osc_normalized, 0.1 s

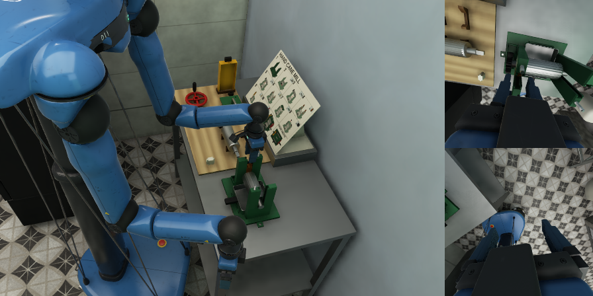R 422 -266 222, 0 0 -100, 0 -100 0, 94. L 465 210 208, 0 0 -100, 38 -92 0, 34. Base. Camera 404 -734 1253, -4 68 -73, 99 12 6

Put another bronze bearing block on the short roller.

[0.000, 0.000, 0.000, 0.000, 0.000, 0.000, -1.00, 0.000, 0.000, 0.000, 0.000, 0.000, 0.000, 0.27, 0.000, 0.000, 0.000]
